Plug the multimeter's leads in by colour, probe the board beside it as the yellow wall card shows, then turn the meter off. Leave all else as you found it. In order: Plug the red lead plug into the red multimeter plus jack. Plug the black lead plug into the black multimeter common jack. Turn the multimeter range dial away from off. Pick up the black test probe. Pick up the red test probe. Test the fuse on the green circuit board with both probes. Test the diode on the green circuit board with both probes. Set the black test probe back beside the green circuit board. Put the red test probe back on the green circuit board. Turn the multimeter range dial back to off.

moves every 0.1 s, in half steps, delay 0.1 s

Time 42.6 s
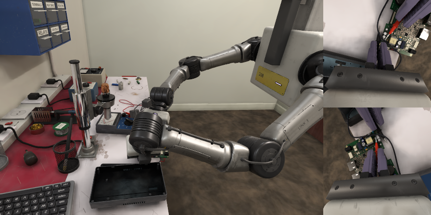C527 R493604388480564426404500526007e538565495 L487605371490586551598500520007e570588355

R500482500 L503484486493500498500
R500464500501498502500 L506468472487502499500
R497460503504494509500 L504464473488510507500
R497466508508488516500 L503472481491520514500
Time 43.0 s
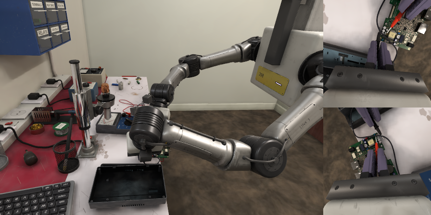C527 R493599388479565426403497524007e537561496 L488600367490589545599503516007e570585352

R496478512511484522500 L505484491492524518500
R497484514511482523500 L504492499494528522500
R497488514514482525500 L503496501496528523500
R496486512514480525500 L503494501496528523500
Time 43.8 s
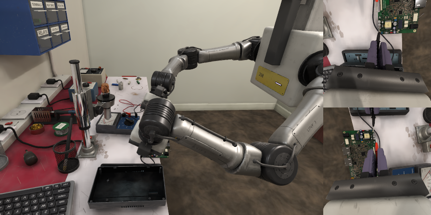C527 R492592393476570433407463495007e535554499 L489596366479588543592533477007e574587348

R497490503513480523500 L503496501492528524500
R498492501513480523500 L503494501492528524500
R499496496513480523500 L503494501492528523500
R498496494513480523500 L502494499492528523500
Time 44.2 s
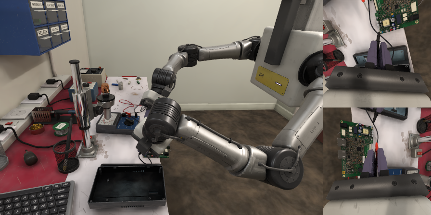C527 R491590393473572436419447475007e535549498 L490595367472586543575547454007e577588345

R497496493515480522500 L502494499490528523500
R498498490515478522500 L503494501490526523500
R499502486514478520500 L503494501489526521500
R500502483514478520500 L503494501489528521500
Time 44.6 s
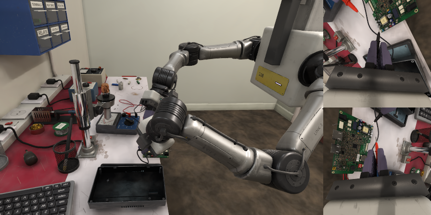C527 R491590392471574439432439459007e535547496 L490594367467584543557554438007e579589343

R501502480515478522500 L503494501489528521500
R500504478515480522500 L503494501488526524500
R499506477516480519500 L502494499488526524500
R501506476516478519500 L503494501487526522500
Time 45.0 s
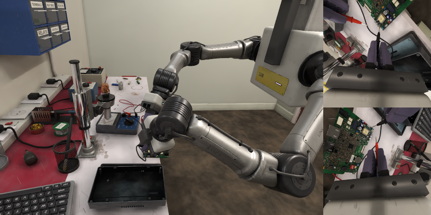C527 R491591387468576443450435442007e536546490 L491593367461582542533555424007e582590341

R499504477516478519500 L501494502485524523500
R498504479516478519500 L501494502485524523500
R500508483513482516500 L502498499488522520500
R501512487509486512500 L502504499489518515500
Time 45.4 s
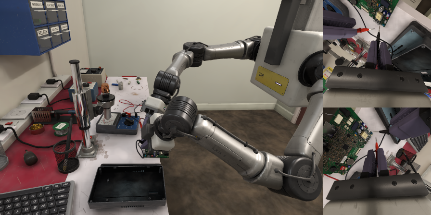C527 R491592382466578447472438427007e539545481 L491591367455579542507550413007e585590338

R501518491 L503514501493510509500
R499522498501498502500 L501522502
R500516500 L498516501
L500506500
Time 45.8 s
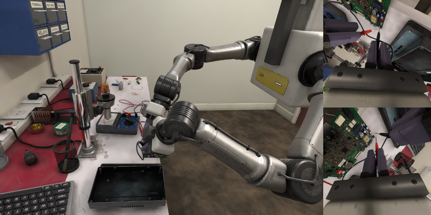C527 R491596381466578447477439425007e540547479 L491595367454578541501547412007e587592338

hold
hold
L500500500
hold
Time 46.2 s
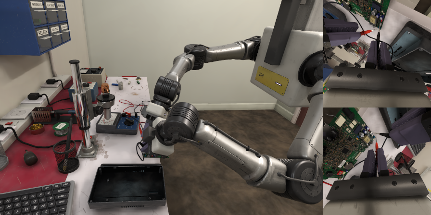C527 R491596381466578447476439425007e540547479 L491595367454578541501547412007e587592338

hold
L500500500500502500500
hold
hold
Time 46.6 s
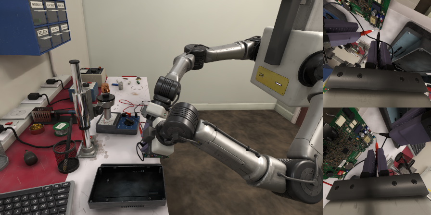C527 R491596381466578447476439425007e540547479 L491595367454578542500547412007e587592338

hold
hold
hold
hold
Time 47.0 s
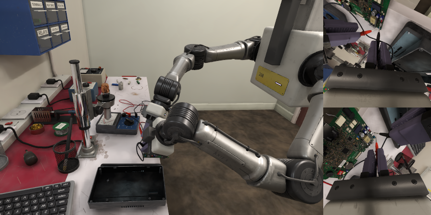C527 R491596381466578447476439425007e540547479 L491595367454578542500547412007e587592338

hold
hold
hold
hold
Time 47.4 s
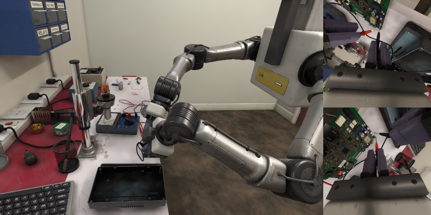C527 R491596381466578447476439425007e540547479 L491595367454578542500547412007e587592338

hold
hold
R500506500 L496504501
R498512501 L495508504
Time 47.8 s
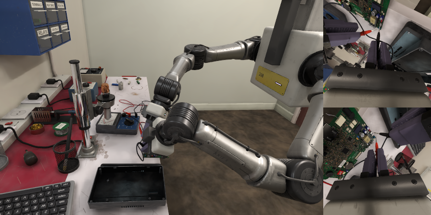C527 R491597381466578447476439425007e540547479 L491595367454578542500547412007e587592338

R498512501 L497508503
R498510501 L499508503
R500508500 L498506501
R500506500 L500504500
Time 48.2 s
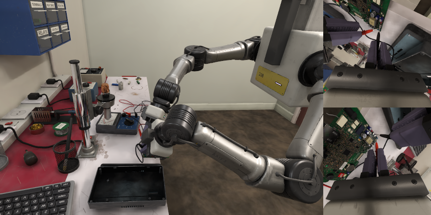C527 R490599381466578447476439425007e540549479 L491597368454579542500547412007e587592339

L500502500
R500502500
hold
hold
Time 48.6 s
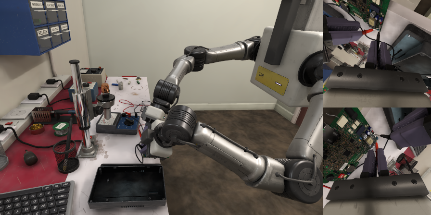C527 R490599381466578447476439425007e540549479 L491597368454578542500547412007e587593339

hold
hold
hold
hold
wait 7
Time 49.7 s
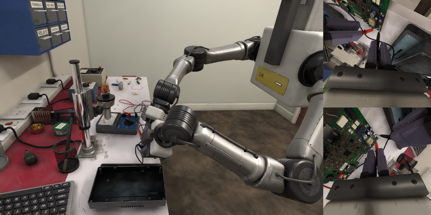C527 R490599381466578447476438425007e540549479 L490597368454578542500547412007e587593339

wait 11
R503490501 L500490500
R501480502 L501480502
R500478511 L500478511
R500484522 L500486522
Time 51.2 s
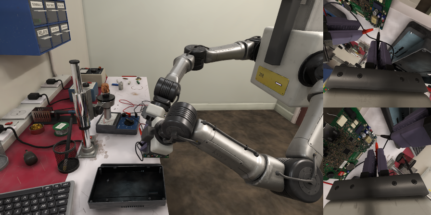C527 R491597381466578447476439425007e540548479 L491594368454578542500547412007e586592339

R502494532 L499494530
R500500534 L499500535
R500504528 L500504528
R500506517 L500506517
